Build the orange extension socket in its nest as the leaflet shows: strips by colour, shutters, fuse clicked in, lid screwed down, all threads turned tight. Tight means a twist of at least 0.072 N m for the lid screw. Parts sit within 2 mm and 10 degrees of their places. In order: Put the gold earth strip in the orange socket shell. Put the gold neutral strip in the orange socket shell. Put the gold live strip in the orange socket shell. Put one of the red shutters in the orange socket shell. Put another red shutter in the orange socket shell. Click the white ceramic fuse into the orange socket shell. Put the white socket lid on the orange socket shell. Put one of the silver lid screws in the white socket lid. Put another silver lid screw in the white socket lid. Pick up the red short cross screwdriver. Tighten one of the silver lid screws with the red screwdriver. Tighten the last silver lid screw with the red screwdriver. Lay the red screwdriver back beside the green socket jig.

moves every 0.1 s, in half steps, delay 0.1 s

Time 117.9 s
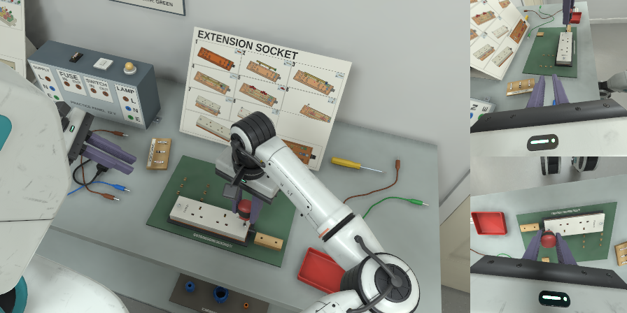C551 R512683356500600500428500570035e556629295 L444681386577564496495500400020e336668350

R500508500500614500500
R500508500500616500500
R500508500500616500500
R500508500500616500500
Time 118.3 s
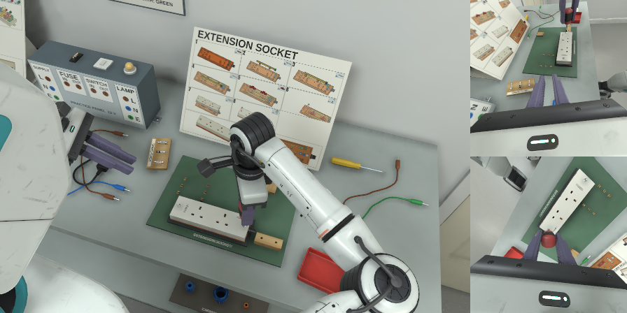C551 R512683356500600501506499600035e555629296 L444681386577564496495500400020e336668350

R500508500500616500500
R500508500500616500500e500500500
R502508499501616502500e500496500
R502508499501616502500e504496495
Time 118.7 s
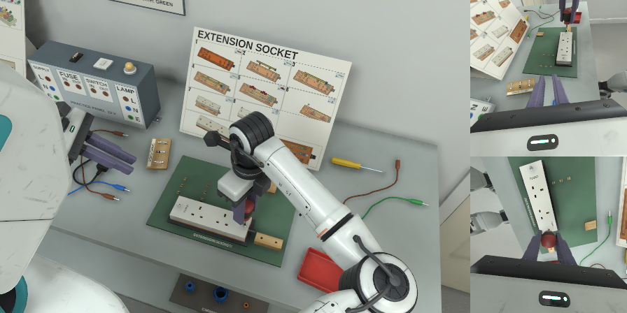C551 R512683356501600500580499560035e555629296 L444681386577564496495500400020e336668350

R500508500498616501500e500500500
R500508500498616501500e500502500
R499508498500616500500e500504500
R499508498500616500500
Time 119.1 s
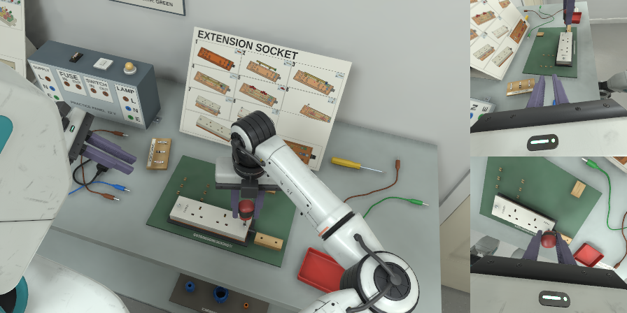C551 R513683356500600500597500477035e555628296 L444681386577564496495500400020e336668350

R499508498500616500500
R499508498500616500500
R499508498501616502500
R499508498500616503500
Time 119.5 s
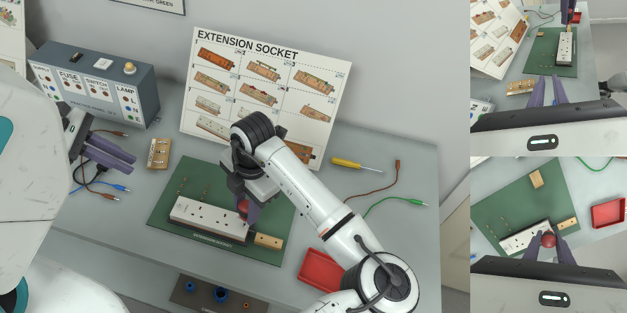C551 R513683356501600500545500411035e555629295 L444681386577564496495500400020e336668350

R500508500498616501500
R497508500498616501500
R497508500500608500500
R498508501501568502500
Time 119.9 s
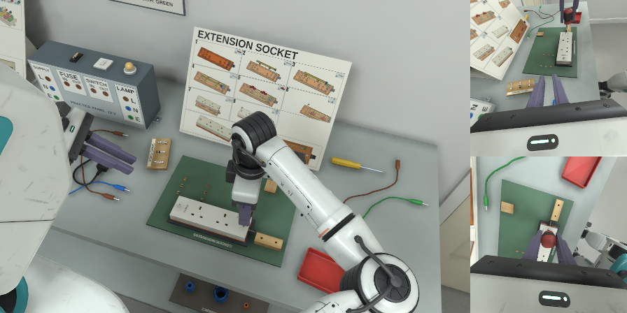C551 R513683356500600500461500408035e555629296 L444681386577564496495500400020e336668350

R500508500
hold
R498508501500502500500
hold
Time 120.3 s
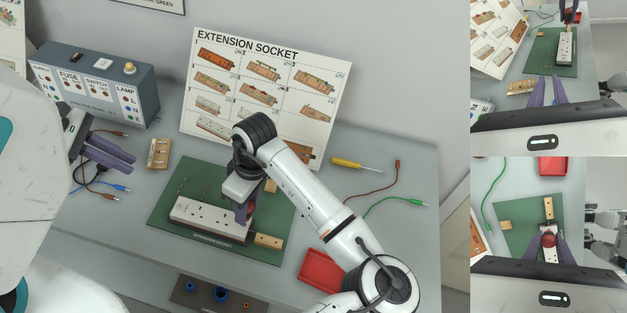C551 R513683355500600500444500417035e556629295 L444681386577564496495500400020e336668350

hold
R500496500501492502500
R500486500501484502500
R498482501500476500500
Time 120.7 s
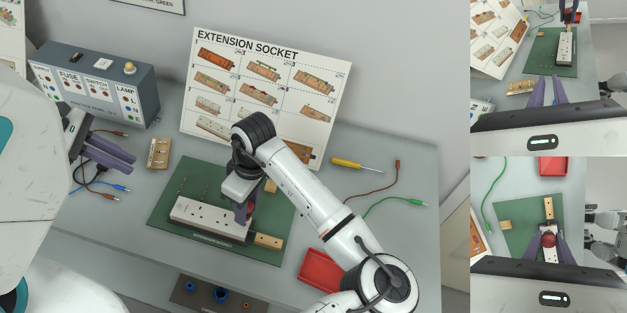C551 R513683356500600500448500415035e556629295 L444681386577564496495500400020e336668350

R500486500500464500500
R500494500500434500500
R500498500500404500500e500494500
R500500500500390500500
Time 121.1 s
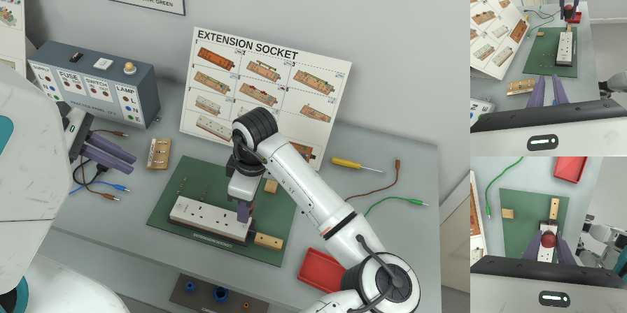C551 R513680356500600500485500401035e555628296 L444681386577564496495500400020e336668350

R500500500500388500500
R500502500500388500500
R500500500500388500500
R500500500500388500500
